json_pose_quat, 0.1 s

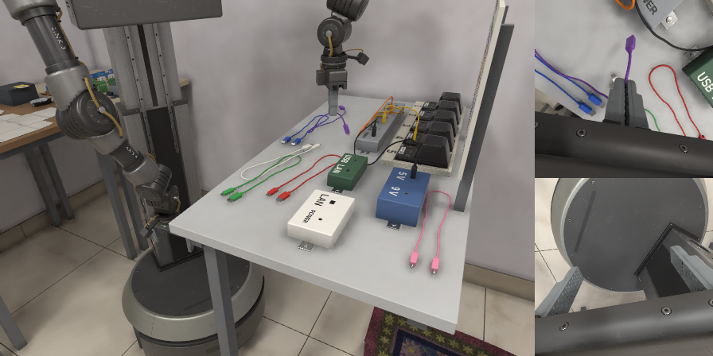R 130 -71 506, -20 6 -98, -76 -64 11, 110. L 341 389 911, 1 2 -100, 89 -46 1, 2. Base. Camera 1084 -253 1239, -76 43 -48, 51 86 -4
{"right": {"position": [0.130, -0.071, 0.506], "rotation": [0.013, 0.900, -0.424, -0.103], "gripper": 0.110}, "left": {"position": [0.341, 0.389, 0.911], "rotation": [0.003, -0.855, -0.519, -0.010], "gripper": 0.002}, "base": [0.000, 0.000, 0.000]}

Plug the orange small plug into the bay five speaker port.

{"left": {"position": [0.336, 0.390, 0.906], "rotation": [0.005, -0.889, -0.458, -0.014], "gripper": 0.000}}
